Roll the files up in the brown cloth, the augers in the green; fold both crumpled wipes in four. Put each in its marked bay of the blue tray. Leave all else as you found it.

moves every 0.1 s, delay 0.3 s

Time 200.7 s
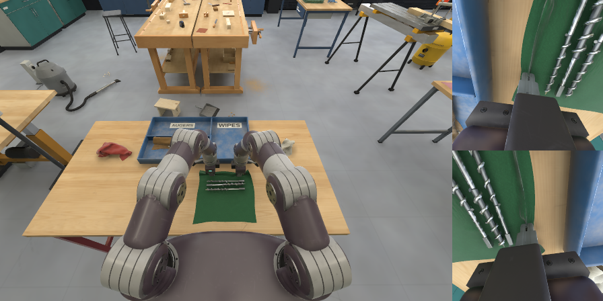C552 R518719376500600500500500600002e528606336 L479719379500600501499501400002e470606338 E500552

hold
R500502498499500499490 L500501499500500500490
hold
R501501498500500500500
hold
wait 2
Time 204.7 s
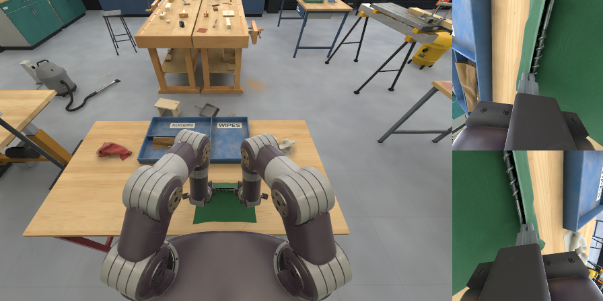C552 R518712353490581557500443582002e522596323 L479712355510582557500557418002e476596327 E500552

hold
L499499499
hold
R500499499500500500533 L500499499500500500533
R500496497499500500500 L500496497
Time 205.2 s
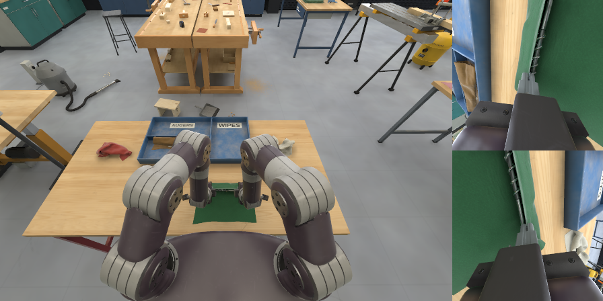C552 R518712352490581557500443582002e522597323 L479712353510582557500557418002e476597327 E500552

R501493495 L499493494499500500500
R500491494498500500500 L500492493498500500500
R500491494498500500500 L500492494498500500500
R500492495498500500500 L500492494498500500500
R500492495497500500500 L500492494497500500500
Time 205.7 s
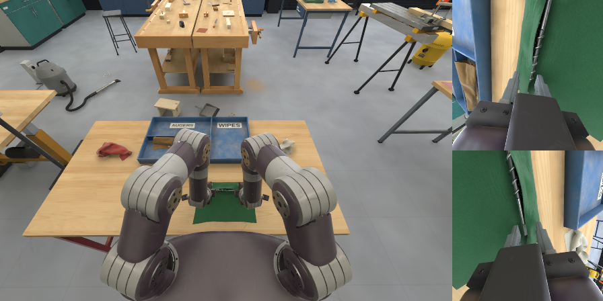C552 R518711351490582556500444583035e522595322 L479711352510582556500556417035e476595327 E500552

R500493491493500500500 L500492491493500500500
R500494488489500499500 L500493487489500500500
R500494486486500499500 L500494486486500500500
R500494486485500499500 L501494485484499501500
R500495485484501499500 L501494485484499501500
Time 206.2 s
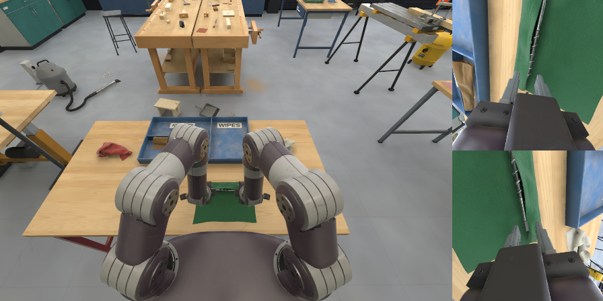C552 R518707347490587548500451587035e523589321 L479707348510587548500549413035e476589325 E500552

R500496484484501498500 L501496484484500502500
R500498484484501496500 L500498484484500503500
R500500485485500495500 L500499485485499504500
R500500485485500495500e494498508 L500500485485499505500e502498499
R500500486486501495500 L501500485486500505500
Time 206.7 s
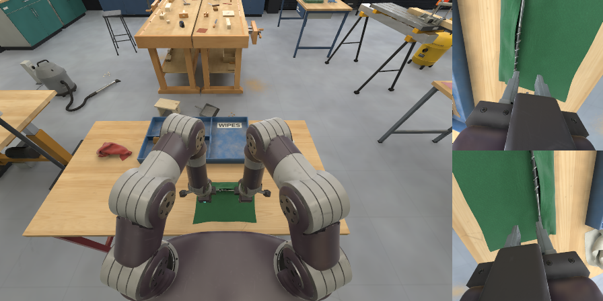C552 R518704339493597522500478598035e524580320 L479704340507597522499522402035e474579324 E500552

R500500490491501497500 L501500490491500503500
R500500496e495500510 Le501500501
L500499499
hold
hold
